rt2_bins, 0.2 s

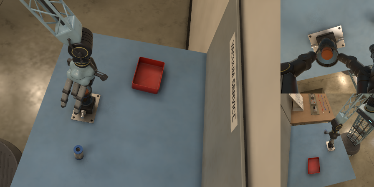R 663 99 973, 0 0 -100, -58 -81 0, 51, tips 0 -38 175, 30 105 171, 0 35 177, -30 105 171. Camera 675 -633 2078, 16 52 -84, 98 -15 10

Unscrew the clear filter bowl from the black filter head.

0 128 128 128 129 127 214 195 128 128 128 128 124 130 128 128 128 128 124 130
